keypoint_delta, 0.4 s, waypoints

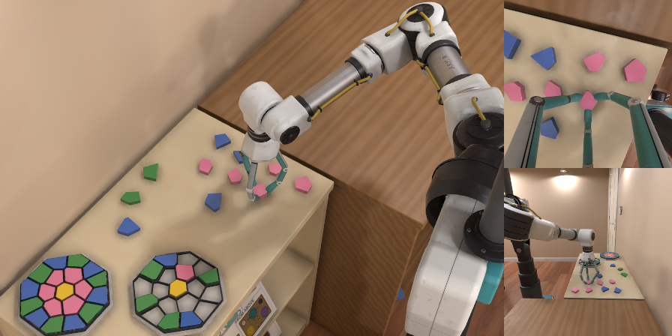R 31 1402 1054, 0 100 0, 61 0 -79, 28, tips 0 -20 199, 18 10 199, -18 10 199. Base. Camera 1418, 1 78 62, 100 -1 0

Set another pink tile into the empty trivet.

R459472450505501485496500517t500509498i487493496m513493496 B500500500
